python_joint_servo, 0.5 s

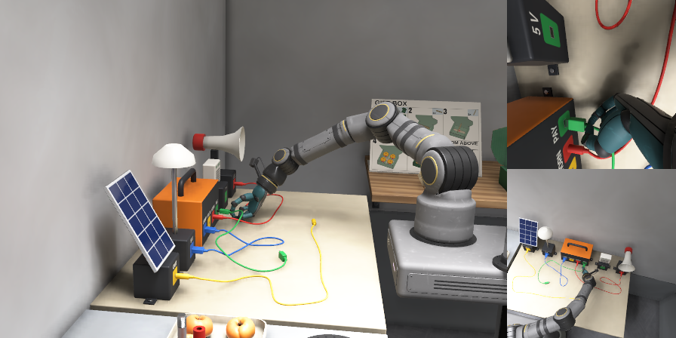R joints 65 71 47 71 -5 37 94, 602 -227 38, 79 58 -19, -9 -21 -97, 0, tips 14 33 91, 15 47 93, 6 38 53. Torso joints 528. Base. Camera 320 1362 579, 13 -96 -25, -99 -14 1
arm.servo_j([1.143, 1.233, 0.828, 1.248, -0.081, 0.641, 1.640])
arm.gripper.move(0.000)
arm.move_thumb(0.014, 0.033, 0.091)
arm.move_index(0.015, 0.047, 0.093)
arm.move_middle(0.006, 0.038, 0.053)
torso.move(0.528)
base.move(0.000, 0.000, 0.000)

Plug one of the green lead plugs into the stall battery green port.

arm.servo_j([1.171, 1.217, 0.832, 1.294, -0.077, 0.625, 1.630])
arm.move_thumb(0.017, 0.046, 0.084)
arm.move_index(0.018, 0.035, 0.085)
